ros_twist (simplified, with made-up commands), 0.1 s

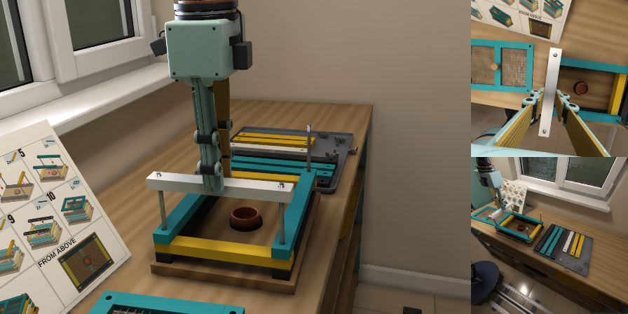R 560 24 201, 0 0 -100, 52 -85 0, 29. Base. Camera 31 433 492, 71 -60 -37, -66 -75 -5

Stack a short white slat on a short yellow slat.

twist: {linear: {x: 0.000, y: 0.000, z: 0.000}, angular: {x: 0.00, y: 0.00, z: 0.00}}
gripper: {position: 0.012}
cmd_vel: {linear: {x: 0.000, y: 0.000}, angular: {z: 0.00}}
